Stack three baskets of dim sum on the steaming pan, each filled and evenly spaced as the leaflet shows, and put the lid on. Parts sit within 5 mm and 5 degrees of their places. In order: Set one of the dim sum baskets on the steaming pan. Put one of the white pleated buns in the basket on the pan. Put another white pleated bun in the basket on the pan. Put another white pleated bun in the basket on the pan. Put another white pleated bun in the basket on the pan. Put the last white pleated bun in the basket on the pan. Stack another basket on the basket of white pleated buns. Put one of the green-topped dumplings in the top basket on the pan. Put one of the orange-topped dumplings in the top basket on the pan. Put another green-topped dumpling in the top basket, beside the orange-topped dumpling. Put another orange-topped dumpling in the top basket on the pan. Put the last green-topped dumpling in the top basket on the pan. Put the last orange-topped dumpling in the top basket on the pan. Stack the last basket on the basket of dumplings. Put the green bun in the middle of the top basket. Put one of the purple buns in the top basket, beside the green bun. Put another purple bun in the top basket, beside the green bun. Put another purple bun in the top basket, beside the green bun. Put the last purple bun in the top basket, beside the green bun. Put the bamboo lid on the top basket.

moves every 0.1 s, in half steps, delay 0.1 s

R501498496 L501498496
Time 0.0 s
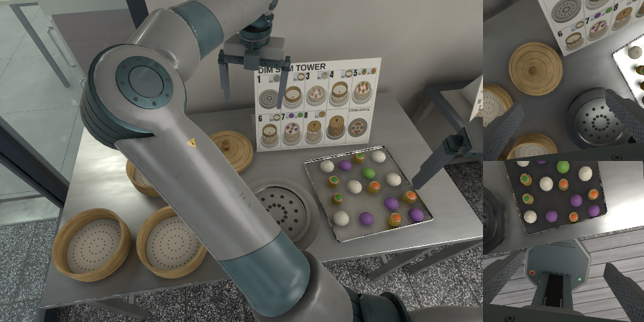C555 R603621317500600500598500481128e687552306 L505626386500600500598500481128e467555310

B498505506
B493517520
L497498497 B486531537
B481541549
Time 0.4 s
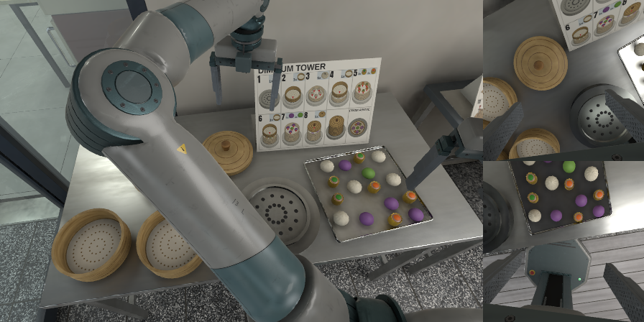C555 R597622317499600500599501485128e682552308 L496625382499600500599501485128e462555306

B479544553
B482539547
B488527533
B495511515
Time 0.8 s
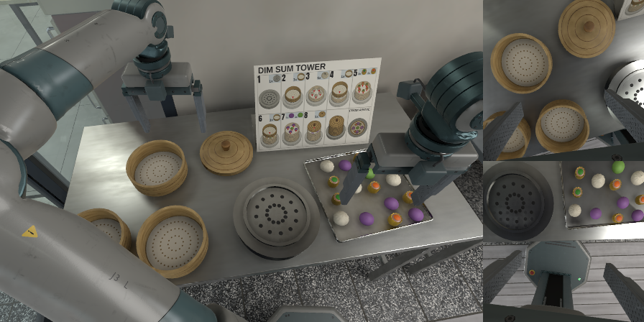C555 R562621311501600500600499499128e651552315 L453626361501600500600499499128e434555282

hold
hold
hold
R488498493
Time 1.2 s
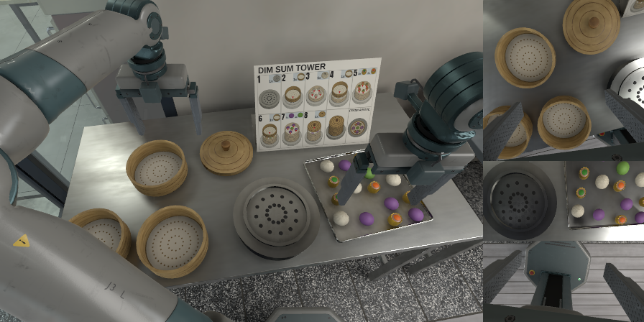C555 R564622312500600500600500500128e648552317 L454625361499600500600501500128e430554278

hold
hold
hold
hold
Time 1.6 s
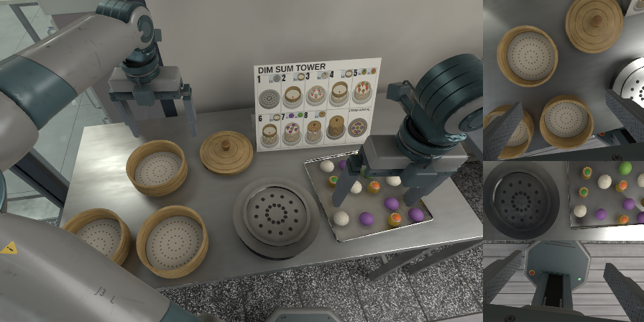C555 R561621311501600500600499501128e646552317 L452626360500600500600500501128e429555277

hold
hold
hold
hold
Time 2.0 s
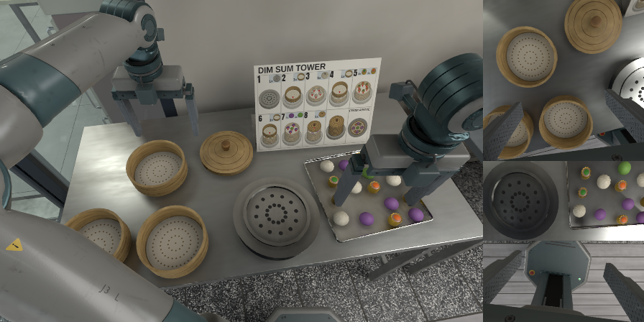C555 R562621311500600500600500501128e647552317 L452626360500600500600500500128e430555278

L501496496
L498494495
L491494490502498501500
L484492485501496503500
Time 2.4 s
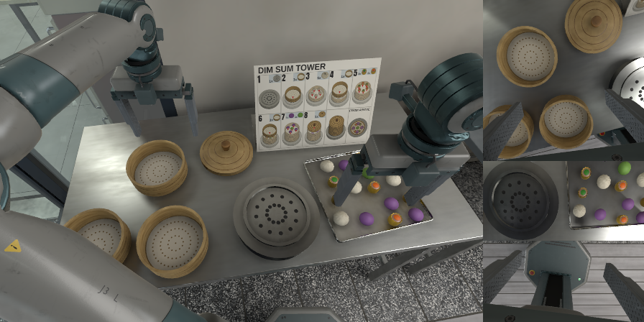C555 R562621311500600500600500501128e647552317 L452626360500600500600500500128e429555277

L480492481501494503500
L475490477501494503500e495496481
L470488473501492503500e491496475
L465486469501492503500e490496470
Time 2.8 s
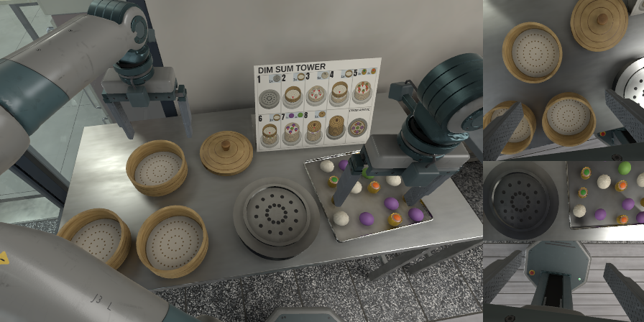C555 R562621311500600500600500501128e647552317 L448625357499600501600501504128e428555274

L460486465501490503500e486498464
L455488461502488501500e483500461
L453488456502488501500e483502457
L452490453501488503500e480504453
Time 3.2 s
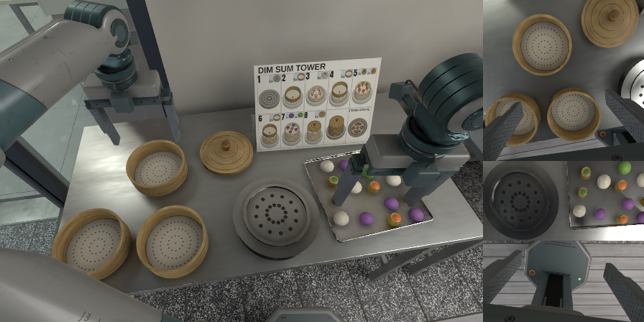C555 R562621311500600500600500501128e647552317 L441623352498600502600502509128e425554268

L450492448501488503500e479506451
L449492445499486502500e478508448
L448496441500484500500e477512444
L449500439501484498500e476516441
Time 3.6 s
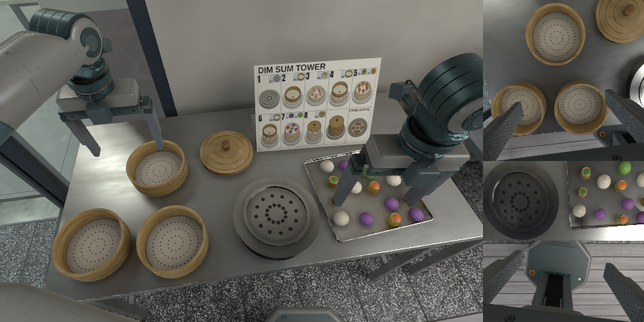C555 R562621311500600500600500501128e647552317 L433622344497600502599502517128e422555259

L450504435501486498500e475520438
L451508433501486498500e473524438
L454512432499486497500e472528440
L456518431499486497500e472534440
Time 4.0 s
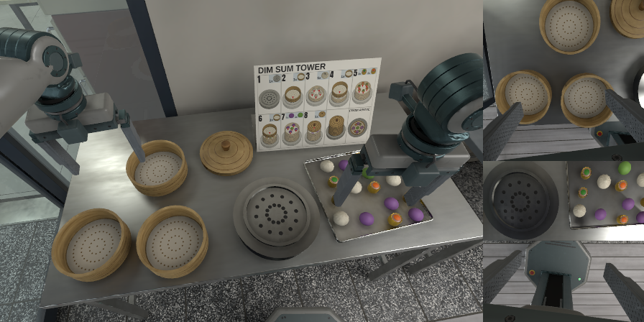C555 R562621311500600500600500501128e647552317 L424623334499600503597500525128e417558248

L460522433500486496500e472538441
L466528433498486495500
L470532434498488493500
L478538437498490493500
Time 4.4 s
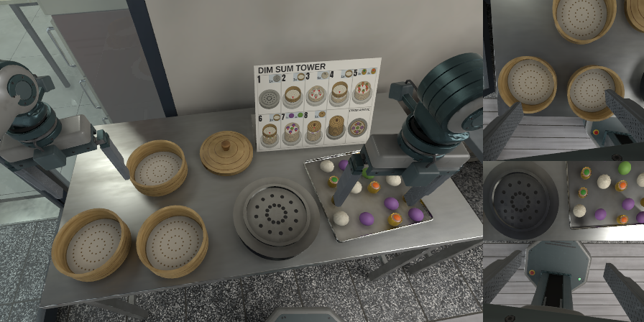C555 R562621311500600500600500501128e647552317 L417627323502600503595498533128e412565237

L482540441498490493500e472556450
L488544444497492492500e474560457
L495548448497494490500e474564464
L501550453497496490500e474568468
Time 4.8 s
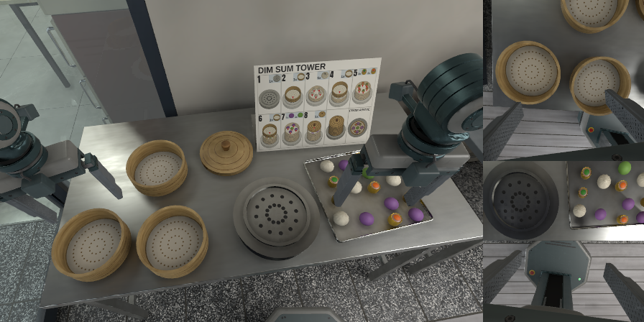C555 R562621311500600500600500501128e647552317 L414634314506600503592493538128e408574228

L507552460497496490500e474570474
L513552467497498492500e475570482
L518554471497500490500e477572489
L524552477497502492500e477574493
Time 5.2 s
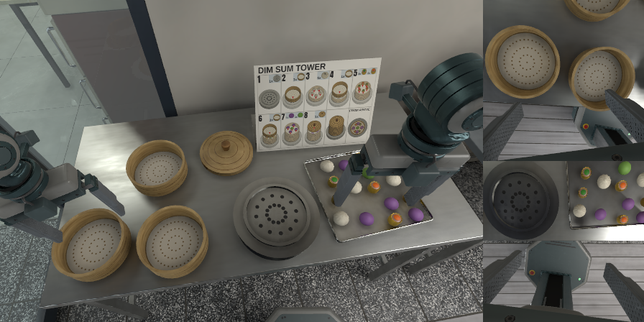C555 R562621311500600500600500501128e647552317 L415643307512599502591489539128e404585222

L528550483497504492500e478574502
L533548487498506493500e480572507
L535546492498508493500e481570514
L538542496498510495500e483568517
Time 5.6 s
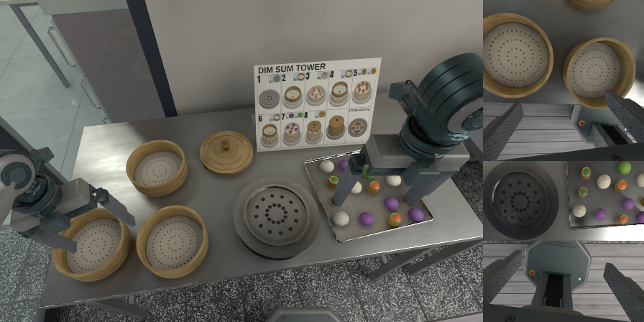C555 R562621311500600500600500501128e647552317 L419651305516599501591485538128e400596221

L542538502498510495500e484564524
L543534504499510497500e486560529
L545530507499512497500e487558532
L546526510500514500500e490550537
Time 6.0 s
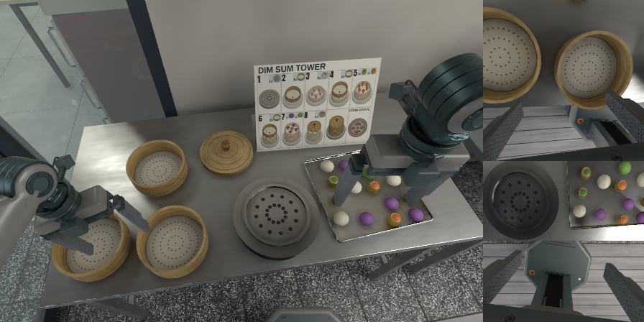C555 R562621311500600500600500501128e647552317 L426658305519598499593483533128e398606223

L545522511500514500500e491546539
L545520511499514502500e492540542
L544516513501514503500e494534543
L542512514501514503500e495528541
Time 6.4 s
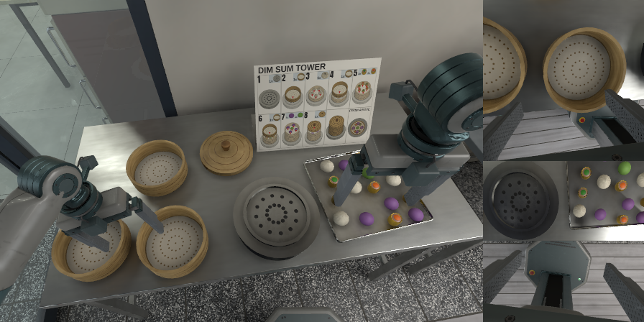C555 R562621311500600500600500501128e647552317 L433662307518598497595483525128e396614229

L540508514502512505500e495524541
L538504513502512505500e498518542
L534502511502512507500e498512542
L532500513502514507500e498508542
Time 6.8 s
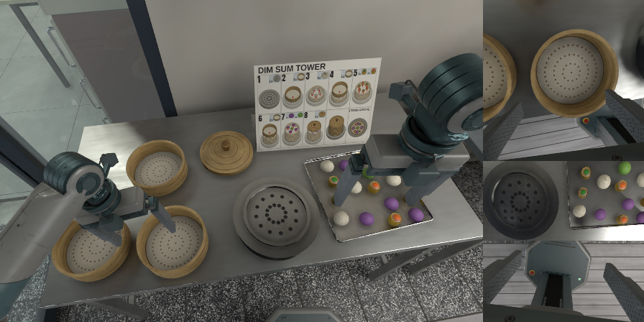C555 R562621311500600500600500501128e647552317 L438664310516599497597485519128e396618236

L530498512502512507500e501506541
L528496511503512508500
L526494510503510508500
L524494510503510508500
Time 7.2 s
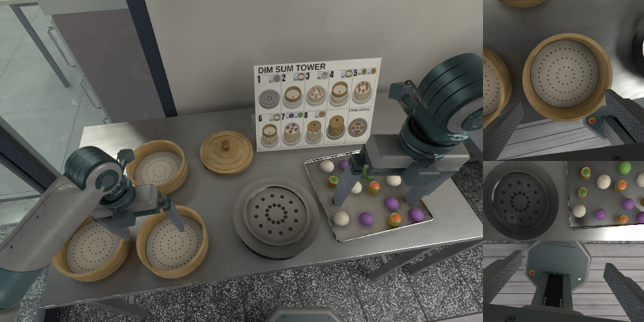C555 R562621311500600500600500501128e647552317 L443664312511599497599489511128e396620242

L520492508503510508500
L519492507503508508500
L517492507503508508500e503496529
Re499498502 L515492506502506507500e503490525
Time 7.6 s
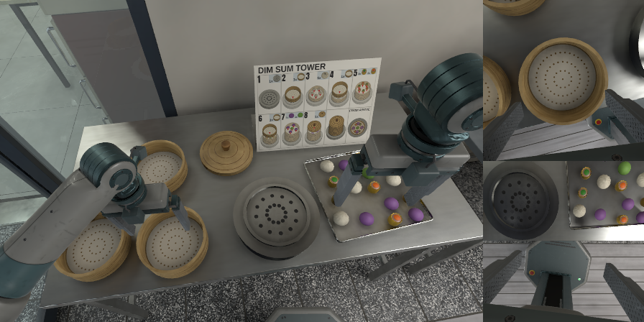C555 R562621311500600500600500501128e647552317 L446663314506600498600494506128e396620247

L513492505502506507500e504490523
L511492504502506507500e505490519
L510490502e502490516
L508492501502504505500
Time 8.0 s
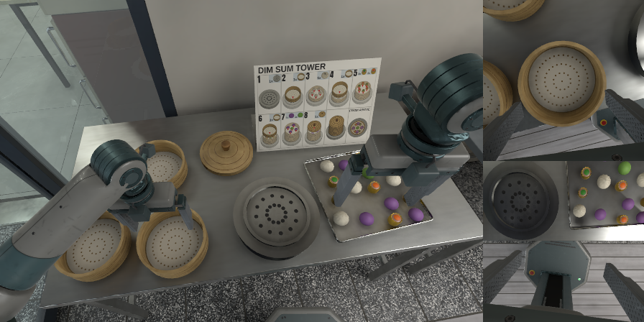C555 R562621311500600500600500501128e647552317 L448663315502600499600498502128e397619251

L506494500
L504496500501502503500
hold
hold
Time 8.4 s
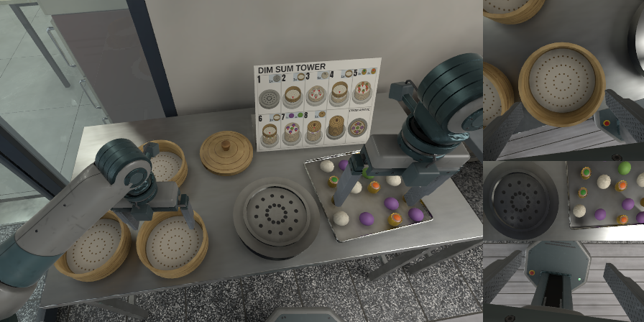C555 R562621311500600500600500501128e647552317 L449662315501600500600499501128e397618252

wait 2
L505496498
hold
L505494498
L503496497
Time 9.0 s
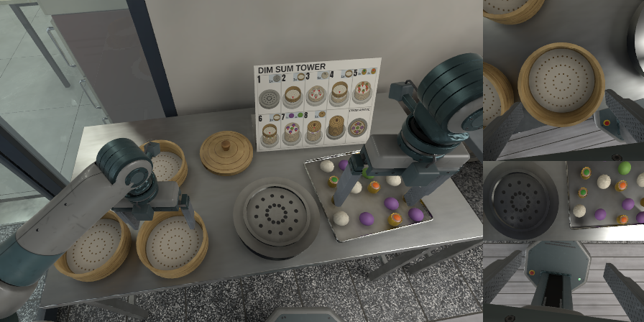C555 R562621311500600500600500501128e647552317 L449662315501600500600499501128e397617253

hold
hold
R508526507500510500460 L481514503499510502460
R514554519500520500460 L461530511499520502460
R520584532500532500460 L441546518500530500460
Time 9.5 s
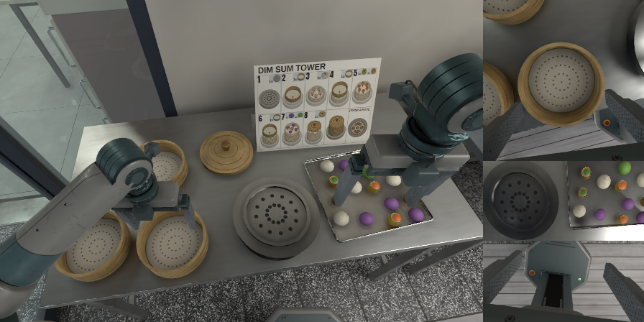C555 R562621311500600500600500500128e647552317 L449662315501600500600499501128e397617253

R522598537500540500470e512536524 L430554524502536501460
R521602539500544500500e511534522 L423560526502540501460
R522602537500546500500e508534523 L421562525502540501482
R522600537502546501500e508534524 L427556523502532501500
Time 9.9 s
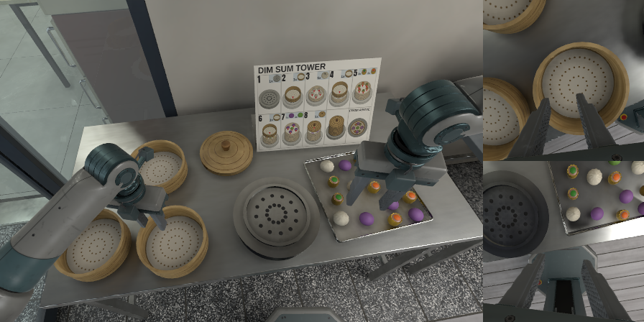C555 R565635317501600499598499483058e649558321 L440669319501600499599499484041e396620247

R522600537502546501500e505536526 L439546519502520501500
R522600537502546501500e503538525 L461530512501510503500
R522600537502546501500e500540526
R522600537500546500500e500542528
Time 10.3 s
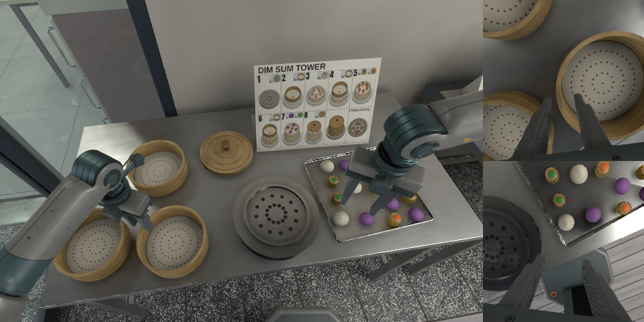C555 R568654324500600500589499455058e650563324 L428679323501600499595499467034e396621244

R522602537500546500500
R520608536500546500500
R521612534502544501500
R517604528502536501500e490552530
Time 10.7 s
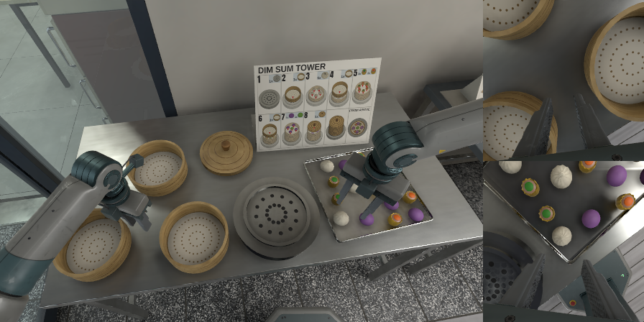C555 R571668329501600499577499436058e650571329 L427680323500600500594500467034e396621244

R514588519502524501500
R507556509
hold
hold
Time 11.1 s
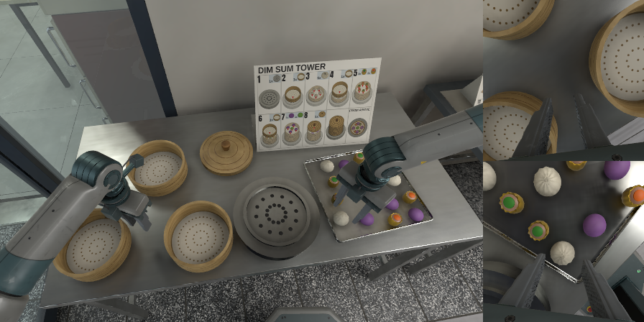C555 R573686334500600499562499422058e648578333 L427680323500600500594500467034e396621244

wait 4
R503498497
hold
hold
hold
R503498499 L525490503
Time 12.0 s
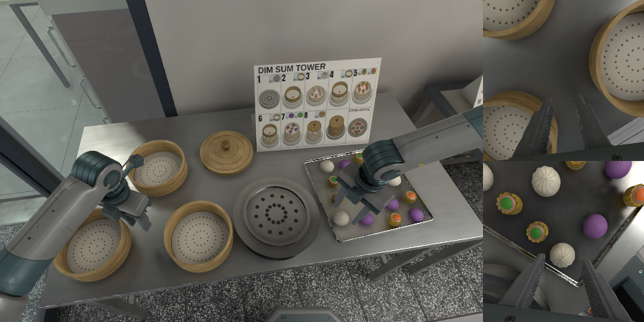C555 R574687334500600500562500422058e648579334 L427680323500600500594500467034e396621244

L548484508
L578480516
L593482520500502500500
L586496517
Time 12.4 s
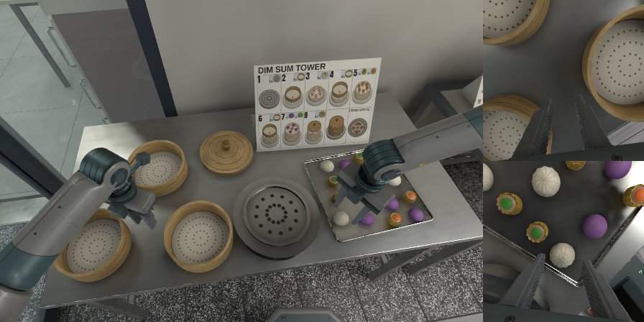C555 R574687334500600500562500422058e648579334 L432678324500600500594500467034e396621248

L567512511
L539516505501500498500
hold
hold
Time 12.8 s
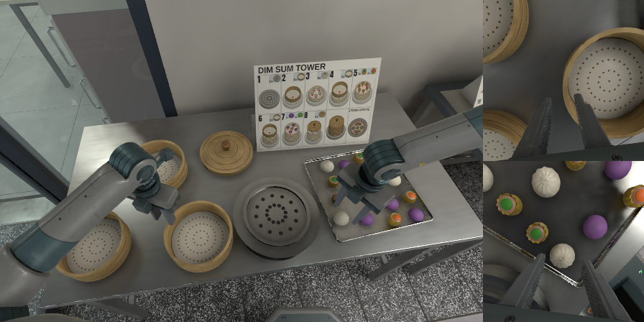C555 R574687334500600500562500422058e648579334 L444679327500600500594500466034e397620257

hold
L503498499
L503498499
L503510499
L503530499e502500501
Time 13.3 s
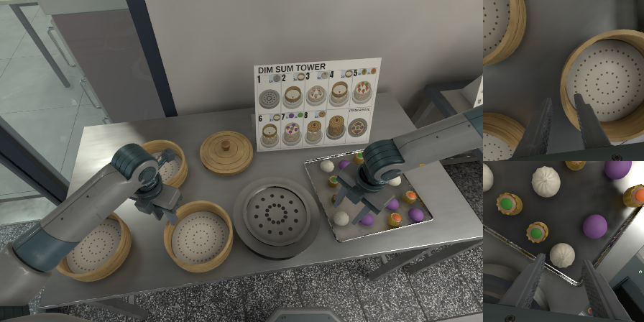C555 R574687334500600500562500422058e648579334 L445680327500600500594500466034e397620257

L503548499e502504501
L501558498e501506498
L501556498e500508500
L503544499
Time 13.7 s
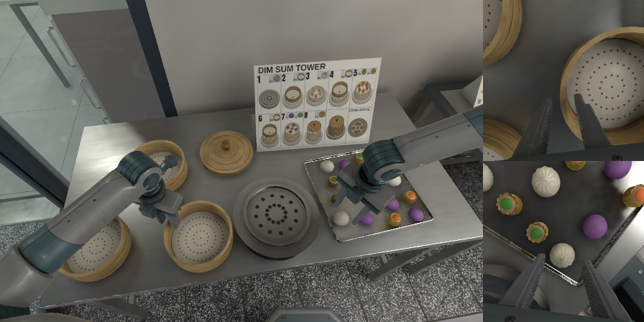C555 R574687334500600500562500422058e648579334 L445688327500600500594500466034e397621257

L503528499
L503514499
hold
hold
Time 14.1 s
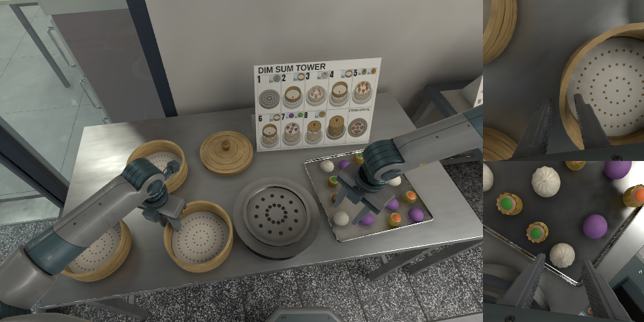C555 R574687334500600500562500422058e648579334 L445693327500600500594500466034e397622257

L501498498502500501466
hold
hold
hold
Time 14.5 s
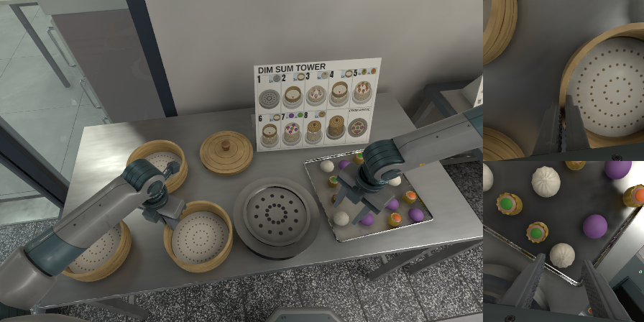C555 R574687334500600500562500422058e648579334 L445693327500600500594500466006e397622256

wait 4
L503470497
L503440497
L509404495
L519384490498498499500
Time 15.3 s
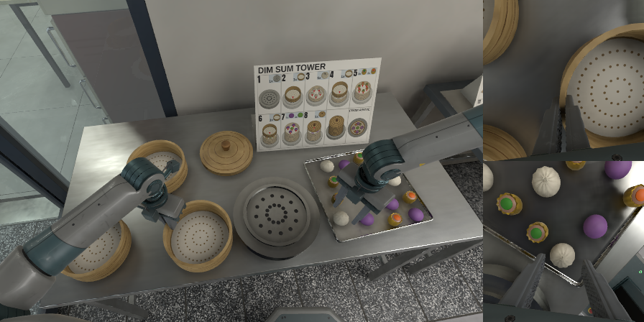C555 R574687334500600500562500422058e648579334 L445690327500600501594500466006e397621256

L543390478
L570410470498496499500
L596446480e516474562
L613476502498496499500e526468592
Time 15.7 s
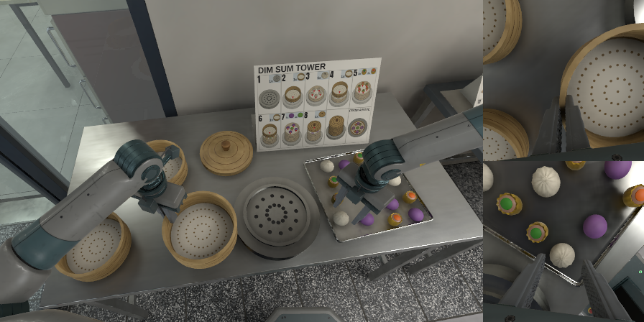C555 R574687334500600500562500422058e648579334 L449674325500600501594500467006e398618259

L618496534498496499500e537468618
L617504557
L619508564501496498500
L623510558501496498500
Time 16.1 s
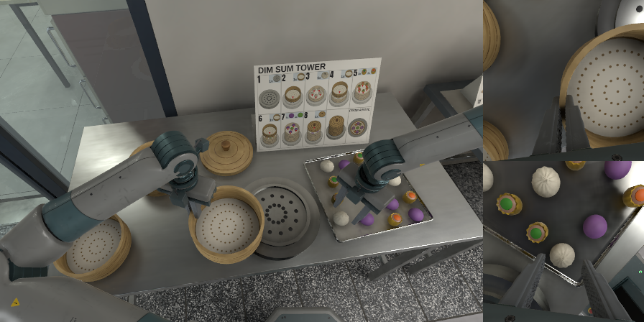C555 R574687334500600500562500422058e648579334 L468670328499600500595501470006e403613276

R501498496 L628512546
L630510536501498498500
L618510527
L597508521e561490580
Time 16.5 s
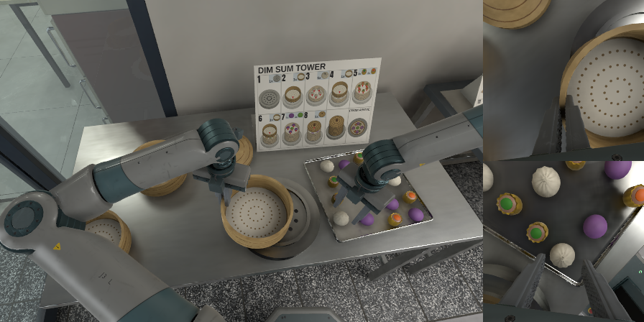C555 R574687334500600500562500422058e648579334 L485672336499600500596501471006e414611297

L562504512
hold
hold
hold
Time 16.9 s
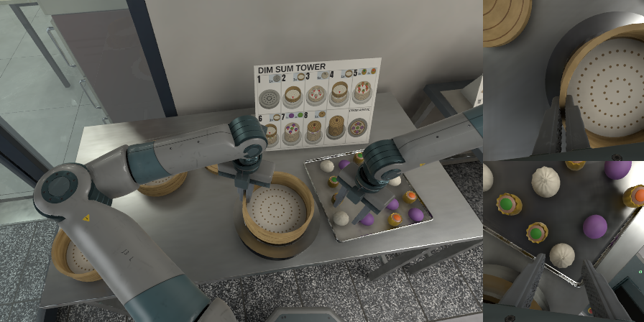C555 R574687334500600500562500422058e648579334 L500674340499600500596501472006e422610308

hold
hold
L503500499
L504504500
L504508500
